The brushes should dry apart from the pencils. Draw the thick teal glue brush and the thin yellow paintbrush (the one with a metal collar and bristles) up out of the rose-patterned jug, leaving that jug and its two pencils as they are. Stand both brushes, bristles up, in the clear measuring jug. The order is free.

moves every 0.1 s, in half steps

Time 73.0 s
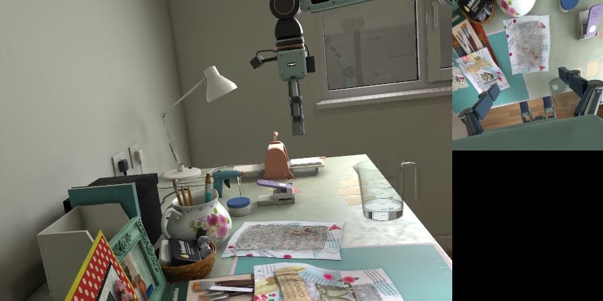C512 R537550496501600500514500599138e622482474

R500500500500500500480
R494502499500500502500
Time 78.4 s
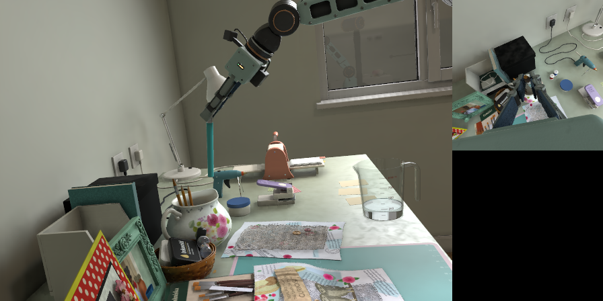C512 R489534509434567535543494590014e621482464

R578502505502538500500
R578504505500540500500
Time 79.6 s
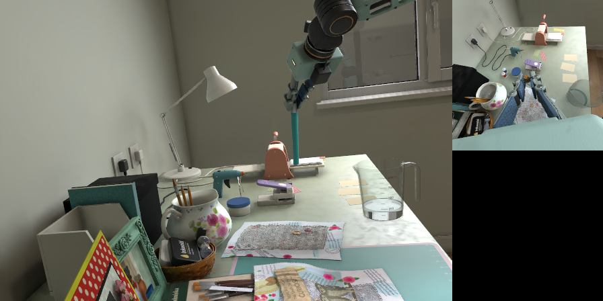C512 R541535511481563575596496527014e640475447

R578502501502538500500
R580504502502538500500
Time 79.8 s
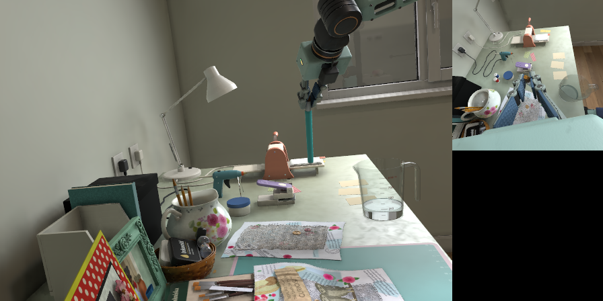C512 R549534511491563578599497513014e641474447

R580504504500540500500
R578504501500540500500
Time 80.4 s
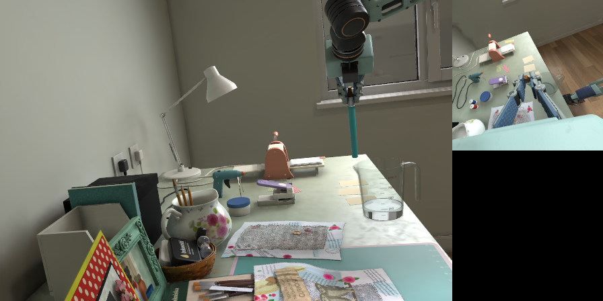C512 R575535511523562575596500471014e645473448

R566504502502532500500
R548502500500524498500
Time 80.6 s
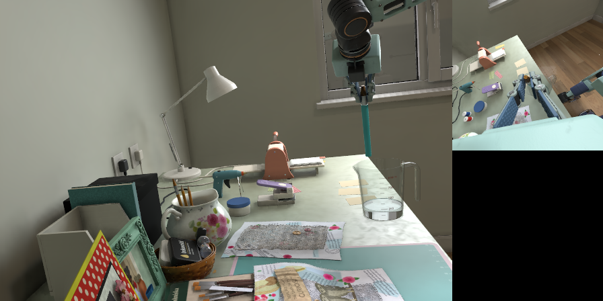C512 R583535511531562572592500460014e646473449

R530502500500516500500
R514500500500508500500
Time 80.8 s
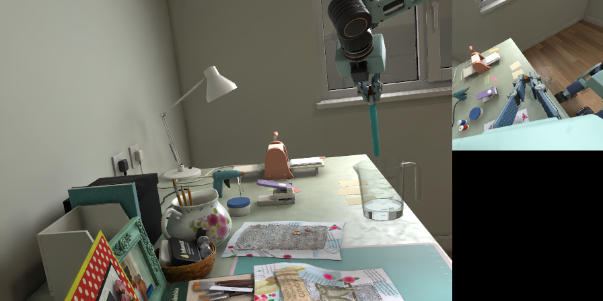C512 R586535511536562570589500454014e646472449

R504500500
hold
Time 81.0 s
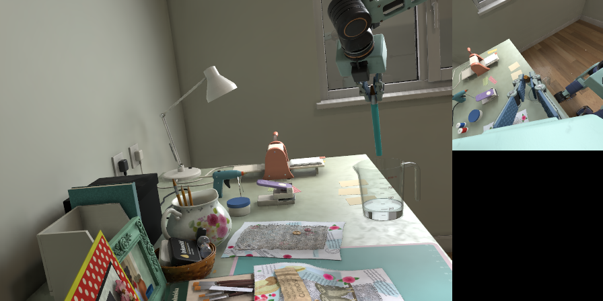C512 R587535511537562570588500453014e646472449

hold
R500510500
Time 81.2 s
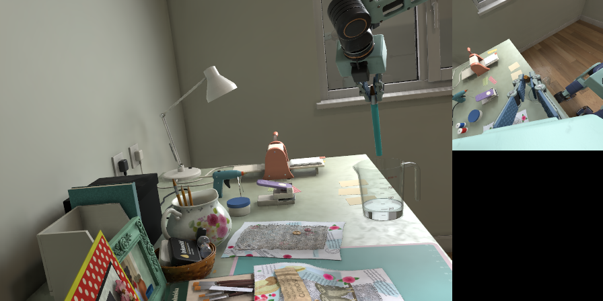C512 R587535511537561570588500453014e646472449

R500524500
R500546500
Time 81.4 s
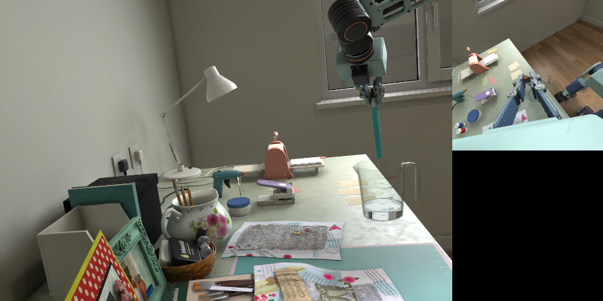C512 R587538511537561570588500453014e645473449

R498566500e479510477
R498580500500500502500e473514473
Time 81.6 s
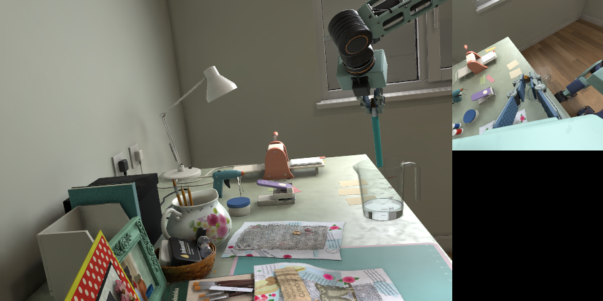C512 R587545512537561570588500453014e642474446

R498584500
R500588500
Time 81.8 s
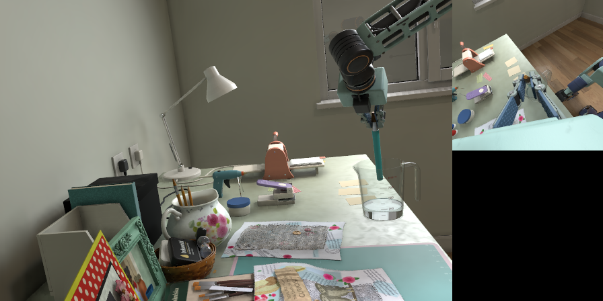C512 R587555512537561570588500453014e639476443

R500584498
R500570498
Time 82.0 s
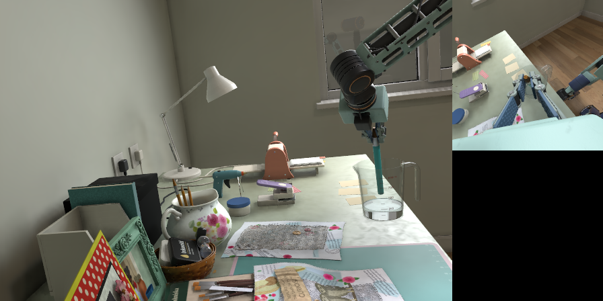C512 R587564512537561570588500453014e635478440

R500554500
R500540500
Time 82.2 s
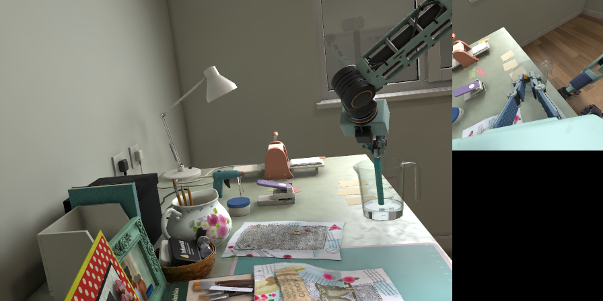C512 R587570512537561570588500453014e631480439

R500530500498500502500
R500524500
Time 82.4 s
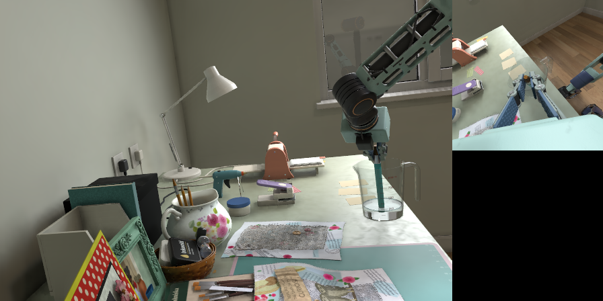C512 R587574512537562570588501453014e630481438

R500520500
R500512498
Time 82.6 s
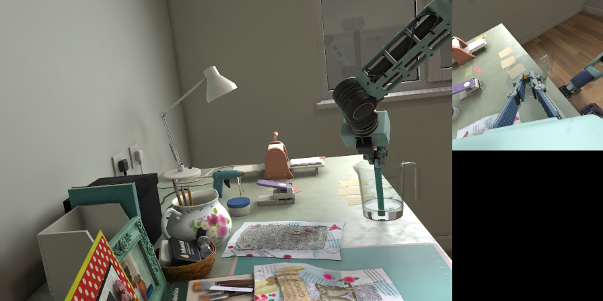C512 R587576512537562569588500453014e629482437

R500504500500500500524
R500500500
